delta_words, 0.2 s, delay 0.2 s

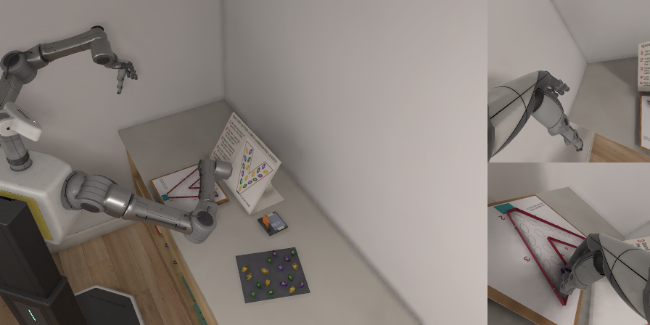R -144 1513 1448, 0 100 0, -51 0 86, 2, tips 17 37 122, 19 62 123, 7 47 74, -11 44 66. L -490 1054 1631, 0 100 0, -29 0 -96, 104, tips 9 10 133, 25 -112 135, 6 -113 135, -11 -113 131. Base. Camera 1547, 1 68 73, 100 -1 0

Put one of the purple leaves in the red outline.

R right 1 up 2 close 2m500500501r500500501 L right 0 tipaway 0 B500500500
